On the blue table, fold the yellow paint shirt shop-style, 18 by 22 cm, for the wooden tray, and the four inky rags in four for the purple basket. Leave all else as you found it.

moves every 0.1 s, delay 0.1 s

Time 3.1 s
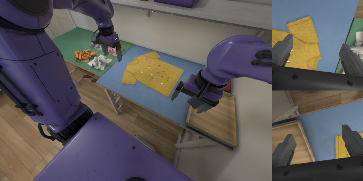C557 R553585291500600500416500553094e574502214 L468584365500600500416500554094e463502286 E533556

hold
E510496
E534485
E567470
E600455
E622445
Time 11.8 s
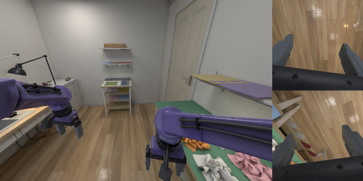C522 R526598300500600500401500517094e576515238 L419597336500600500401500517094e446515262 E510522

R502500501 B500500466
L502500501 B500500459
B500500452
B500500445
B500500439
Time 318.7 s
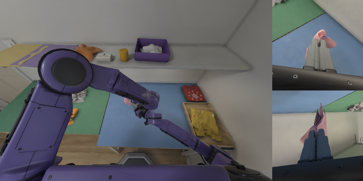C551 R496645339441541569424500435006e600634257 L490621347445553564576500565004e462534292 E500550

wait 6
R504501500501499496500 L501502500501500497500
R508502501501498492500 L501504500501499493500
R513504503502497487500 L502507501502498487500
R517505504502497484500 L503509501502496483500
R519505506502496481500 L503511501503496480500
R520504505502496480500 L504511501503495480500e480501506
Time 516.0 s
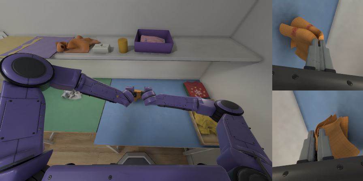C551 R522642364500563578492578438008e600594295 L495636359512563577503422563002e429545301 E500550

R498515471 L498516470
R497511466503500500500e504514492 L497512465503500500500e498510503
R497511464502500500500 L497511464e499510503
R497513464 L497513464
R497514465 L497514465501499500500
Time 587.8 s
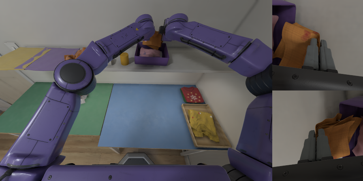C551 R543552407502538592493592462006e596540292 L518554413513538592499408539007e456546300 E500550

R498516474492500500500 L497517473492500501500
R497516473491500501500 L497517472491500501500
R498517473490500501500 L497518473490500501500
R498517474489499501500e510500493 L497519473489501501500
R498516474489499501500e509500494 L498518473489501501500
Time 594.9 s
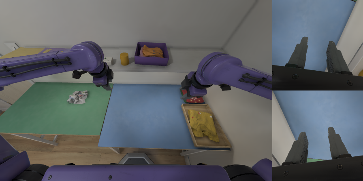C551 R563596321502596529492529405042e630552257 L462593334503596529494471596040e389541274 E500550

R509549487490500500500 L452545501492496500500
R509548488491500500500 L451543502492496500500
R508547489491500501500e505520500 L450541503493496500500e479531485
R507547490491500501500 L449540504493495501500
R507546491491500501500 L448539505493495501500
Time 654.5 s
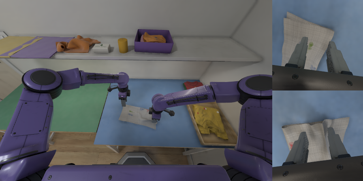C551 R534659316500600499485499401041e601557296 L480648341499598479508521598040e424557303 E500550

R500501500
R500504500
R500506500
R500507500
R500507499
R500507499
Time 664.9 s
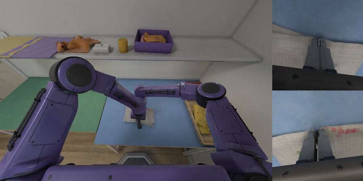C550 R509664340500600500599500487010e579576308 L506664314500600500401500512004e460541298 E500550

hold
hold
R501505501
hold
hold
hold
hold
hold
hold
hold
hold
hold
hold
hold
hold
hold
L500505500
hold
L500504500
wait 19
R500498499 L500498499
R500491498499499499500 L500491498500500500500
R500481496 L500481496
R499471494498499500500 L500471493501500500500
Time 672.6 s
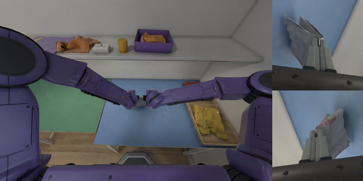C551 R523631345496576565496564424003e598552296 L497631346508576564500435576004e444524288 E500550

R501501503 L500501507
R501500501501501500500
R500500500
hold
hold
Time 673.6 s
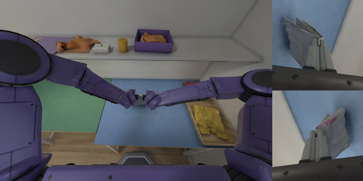C551 R523631346498574567492566426003e597552297 L497631348511574566504433574004e443525289 E500550

hold
hold
hold
hold
hold
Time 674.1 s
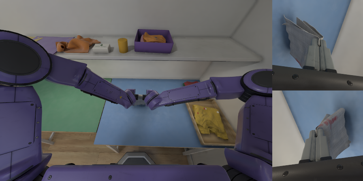C551 R523631346498574567492566426003e597552297 L497631348511574566504433574004e443525289 E500550

hold
hold
hold
R500505497502501500500e498507503 L500504497502500499500
R499511493505501499500 L500510493504500499500
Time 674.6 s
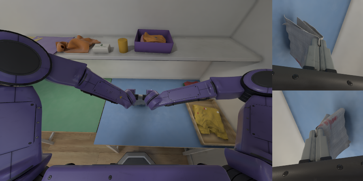C551 R523631346499574567492567426003e597552297 L497631348511574567504433574004e443525289 E500550

R499518487507501499500 L499517487506500498500
R498521481508501499500 L498521482507500498500
R498522476508501499500 L498522477507500499500
R497522473507500500500 L498522473507500499500
R497522471506500500500 L498521471506500499500
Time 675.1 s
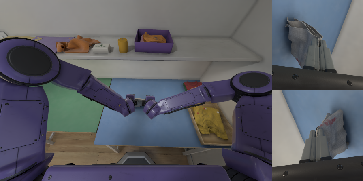C551 R522638340501568573492573432003e593557300 L496638342512568572503427568004e445532294 E500550

R497522470504500500500e486519510 L498522470505500499500
R497522470503500500500e486523509 L498522470
R497523471503500500500e485524509 L497523470503500500500
R498523471 L498523471
R498523471 L498523471
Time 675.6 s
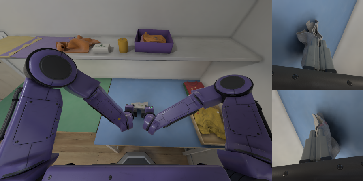C551 R521647328500564577492577437003e587565304 L496647331513564576502423564004e450539298 E500550

R497523470501500500500 L498523471
R497522471 L497522471
R498519475 L497519474
R498514480 L498515480
R499509488 L499509488
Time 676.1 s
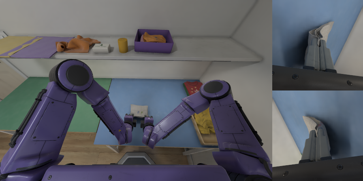C551 R520656317500563578492578438003e581574306 L495656319513563577502423563004e456548301 E500550

hold
R500502498
hold
hold
hold
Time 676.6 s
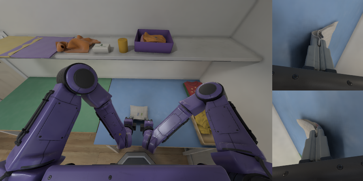C551 R520658315500563578492578438003e580576307 L495657317513563577502423563004e457549301 E500550

R500498500 L500498500
R500491500e502494499 L500492500e498494502
R500482500e502485499 L500483500e498485502
R500473500e501476500 L500473500e498476501
R500467500e501469500 L500467500e498469499
R500466500e501468500 L500466500e498467499
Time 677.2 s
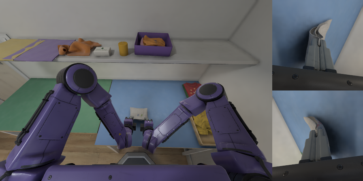C551 R520657315500563578492578438003e581576306 L495657317513563577502423563004e456549302 E500550

R500467500e501468500 L500466500e499467499
R500469500e500470500 L500469500e500469500
R500473500e498473500 L500473500e502474501
R500481500e498480500 L500482500e503482502
hold
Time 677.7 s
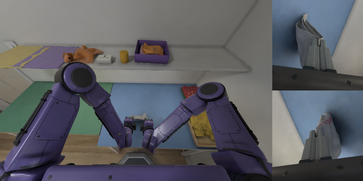C551 R520657315500563578492578438003e581576307 L495657317513563577502423563004e456549302 E500550

R500497500
L500498500
hold
hold
hold
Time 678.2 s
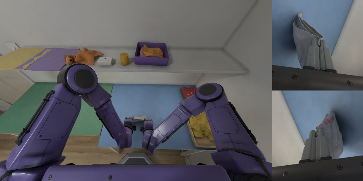C551 R520658315500563578492578438003e581577307 L495658317513563577502423563004e456550302 E500550

hold
R501491503498500500500 L500491504498500500500
R502480507495500500500 L501481508496500500500
R502466512492500500500 L502467512493500501500
R503456516490500501500e532457486 L502457515491500501500
R503450517489499501500e537455481 L504450517489500501500
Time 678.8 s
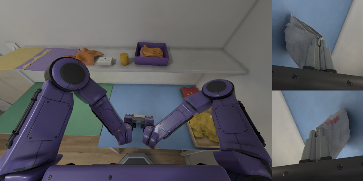C551 R521650318501568573492573432003e586567305 L495650320512568573503427568004e450540298 E500550

R504447518488499501500e539459476 L504447518488500501500
R504446518489499501500e536463474 L505446518488501501500
R504445518489500501500e533468473 L506446518489501501500e467462465
R504445519491500501500e528473474 L506445519491501500500e471469467
R505445521492500501500e523477476 L507445520492501500500e475476471
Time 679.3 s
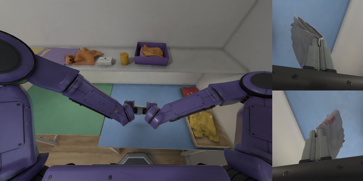C551 R523628326499579562491561422003e600552295 L496628328511578561504438579004e436521285 E500550

R506446523494500501500e519480478 L507445522494500500500e477482477
R506446523494500501500e515482481 L507445522494500500500e478489483
R506446522494500501500e511484483 L506445521494500500500e479494488
R505445519494500500500e508484485 L506445519494501501500e480498491
R504443515495500500500e505484486 L505445515494501501500e483499493
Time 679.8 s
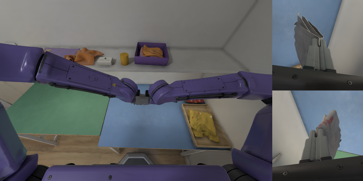C551 R525606334498584554491554416003e607545287 L499606337511583554504445584004e427517278 E500550

R504442511495499500500 L504443511495501501500e486499493
R503441507498500500500 L503441506497500500500
R503441504500500500500 L503440503500500500500
R502440502503500500500 L503440502503500500500
R501439501504500500500e497481487 L502440501504500500500e495492484
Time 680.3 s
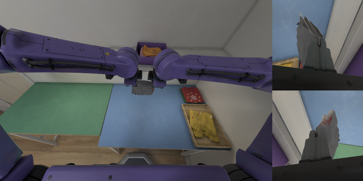C551 R526583338498585552491552415003e607537281 L500583340511585552505448585004e423515273 E500550

R501439501504500500500e496482488 L501440501504500499500e496493486
R501440501504500499500e494482489 L501440501504500499500e497493487
R502440502504500499500e493481489 L501440502504500499500e501492487
R502440502505500499500e492482489 L502440502505500500500e504492488
R504439504508501500500e492483489 L503439504508500500500e506492488
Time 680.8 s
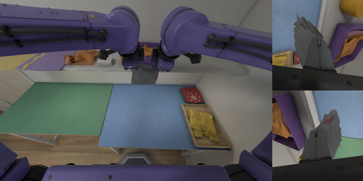C551 R527558338498582557492557418003e605530277 L501558340512582556504443582004e422512267 E500550

R504439507511501499500e493485490 L505440507511499499500e506495494
R506441514513501499500e493488493 L507441514513499499500e506498500
R508443521515501499500e493492496 L508442522515499498500e510499504
R510446530517501499500 L509446530516499498500e515499505
R512451537518501498500 L511451537518499498500e518499506
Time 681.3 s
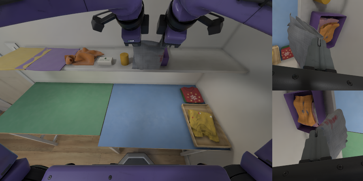C551 R529535344500571570491570429003e602525275 L503535346512571570503430571004e425510267 E500550

R514463544518500498500 L513463544518500499500e521502511
R515476550517500499500 L515476550517500498500e522505516
R515488556515500499500 L515488556515500499500e523509521
R514495560513501499500 L515496560513500498500e525512525
R513500561512501499500 L514500561512500499500
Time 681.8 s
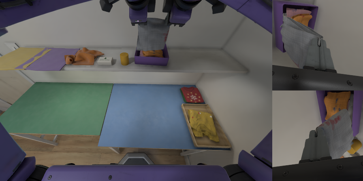C551 R535524364501555584492584446003e600529280 L509524366513555583501416555004e435513274 E500550

R512503560511500499500 L513502561511500499500
R512504559510500499500 L512504559510500499500
R512506559509500499500e491517520 L512505559510500499500
R512508559509500500500e488517521 L511508559509500499500
R511510558508500500500e487517521 L511509558509500499500
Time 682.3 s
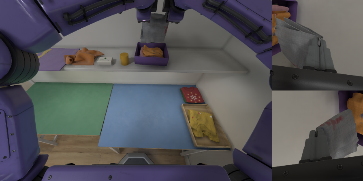C551 R540526388502544590493590457003e597534288 L514526390513544589500410544004e447521285 E500550

R509510550507500500500e487514517 L509510550507500499500
R507508538505500499500e489511513 L507508538506500499500
R504505522504500499500 L504505522
hold
hold
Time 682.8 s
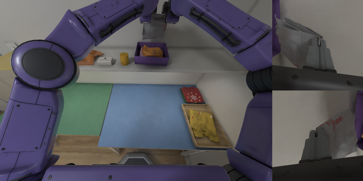C551 R542528402503538593494593463003e592538292 L516528404513537592499407538004e457531291 E500550

R499500500
hold
hold
hold
L500500500
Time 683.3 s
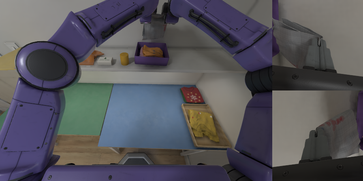C551 R542528402503537593494593463003e592538292 L516528404513537592499407537004e458531291 E500550

hold
hold
hold
hold
hold
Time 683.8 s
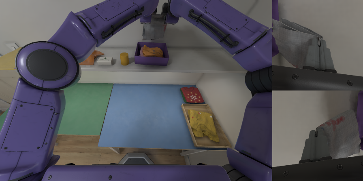C551 R542528402503537593494593463003e592538292 L516528404513537592499407537004e458531291 E500550

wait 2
R501502504 L501502504
R502506509501500500500 L502505509501500500500
R503512514502500500500 L504511515502500500500
R504517517503499501500 L505516518503500500500
R504522515 L504522516
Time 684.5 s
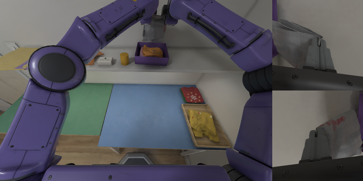C551 R543532407502535594493593465003e592540294 L517532409513535593499407536004e461535293 E500550

R503525511 L503525511502500500500
R501528504 L501527504
R499528499499500500500e509511501 L499528499499500501500
R499527491497500500500 L499527491497500501500
R499525485496500500500 L499525485495500501500
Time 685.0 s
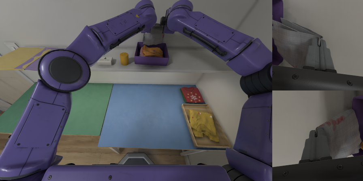C551 R543543407502536593493593464003e595544294 L518543410513536592500407536004e459536294 E500550

R499524480494500500500 L498524480494500500500
R499523477493500500500 L498523477492500501500
R498521476491500500500 L497522475491500501500
R497521476491500501500 L497521475491500501500e484490496
R497521476490500501500 L497522475491500501500
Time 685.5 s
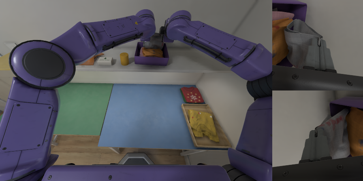C551 R543551399501544590493589456003e600544292 L517551402513544589500411545004e453530292 E500550

R498522475490500501500e510503495 L498522475490501501500
R498521475490500501500 L498521475490501501500
R498520474490500501500 L497520474490500501500
R497519473490499501500 L498519473490500501500
R497517473490499500500 L497518473490500501500
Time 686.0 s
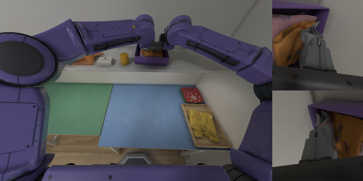C551 R542560389500556583492583444003e604545289 L516560391513556582501417556004e447526290 E500550

R498514477492500500500 L498514477491500501500
R498511482493500500500 L498510482493500501500
R499507489 L499506489
hold
hold
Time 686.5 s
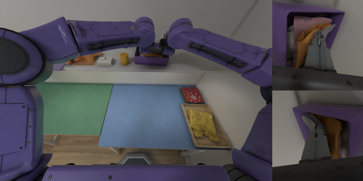C551 R541564382500563578492578438003e606544287 L516564385512562577502422563004e445524288 E500550

hold
hold
R500499500500500500537
hold
R500499500
hold
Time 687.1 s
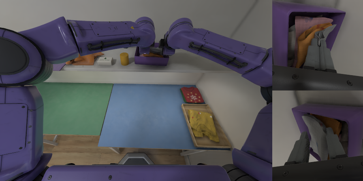C551 R541564382500563578492578437040e606544287 L516564385512563577502422563004e445524288 E500550

R500498499
R502496498
R505494495
R509491493
R513488489e511502492 L500500499
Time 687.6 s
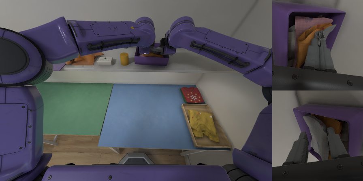C551 R543562381500563578492578437040e607543286 L516564385512563577502422563004e445524288 E500550

R516486486
R519484483
R521481481
R520478480
R517476479
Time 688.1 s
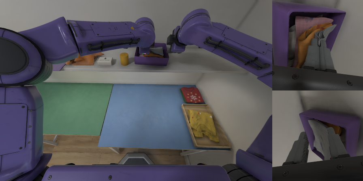C551 R550556375500563578492578438040e613544281 L516564384512563577502422563004e445524288 E500550

R512479483
hold
R503494495
hold
hold
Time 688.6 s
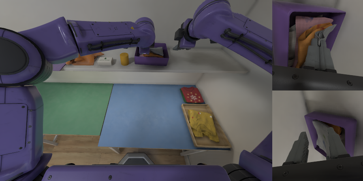C551 R553550370500563578492578437040e615543277 L516564384512563577502422563004e445524288 E500550

hold
L500500497
L499500494
L499500492
L499500492
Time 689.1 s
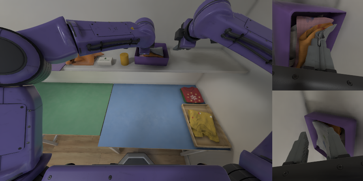C551 R553551370500563578492578437040e615542277 L515564383512563577502422563004e444523287 E500550

L499501494
hold
hold
hold
L500500500500500500526
hold
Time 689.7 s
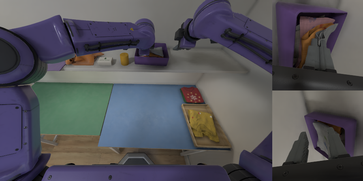C551 R553551370500563578492578437040e615542277 L515564382512563577502422563004e444523286 E500550

hold
hold
hold
L499499499
L497497497
L494494494
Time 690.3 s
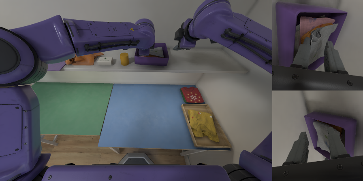C551 R553551370500563578492578437040e615542277 L515564382512563577502422563030e444522286 E500550

L491491490e487496495
L487488487e483493492
L484486484
L482482483
L482480481
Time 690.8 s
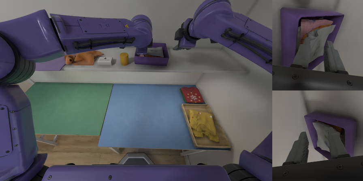C551 R553550370500563578492578437040e615542277 L510559376512562577502422563030e437519283 E500550

L483476480
L485473481
L489470483
L493469485
L496477490
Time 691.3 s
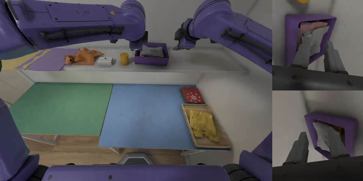C551 R553550370500563578492578437040e615542277 L505550370512562577502422563030e431515276 E500550

L498487494
hold
hold
hold
hold
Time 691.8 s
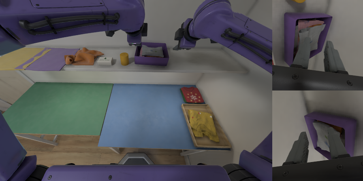C551 R553550370500563578492578437040e615542277 L504545368512563577502422563030e431514275 E500550

R501502490498500500540 L495503492498500500540e492501499
R503504478496500499500 L490506482496500501540e486500495
R505507463493501499500 L482510469493500502540
R507509452491501498500 L477513459490500503511
R507511445489501498500e514501479 L473515453489499504500
R508512442488501498500e514502479 L472516451488499504500
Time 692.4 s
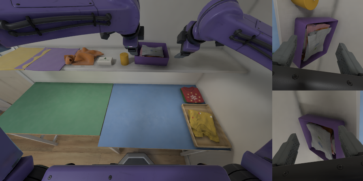C551 R555553357502569572493572431080e619542271 L498549356510570571504428570080e423513270 E500550

R508512441487501498500 L472517451488499504500e471500481
R509512443487501498500 L473516453488499504500e468506488
R507511451489501498500 L476514460489499503500e471511496
R505508462491501499500 L481511468491499503500e476512501
R503505477494501499500 L488507481e485509503
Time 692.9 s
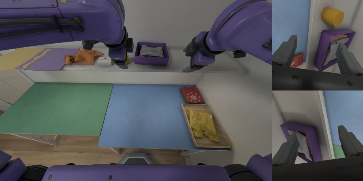C551 R558558336504579561493561421080e625543263 L488555339506579561506439579080e411515265 E500550

R502503489 L494504491
hold
hold
hold
hold
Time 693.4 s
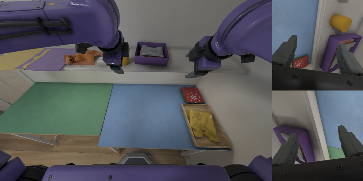C551 R559558333505581559493559419080e625543262 L486556336505581558507441581080e409516265 E500550

hold
hold
hold
hold
hold
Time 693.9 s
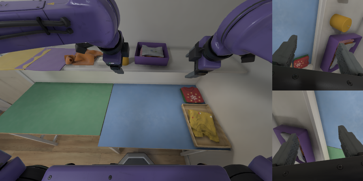C551 R559558333505581559493559419080e625543262 L486556336505581558507442581080e409516266 E500550

hold
hold
hold
hold
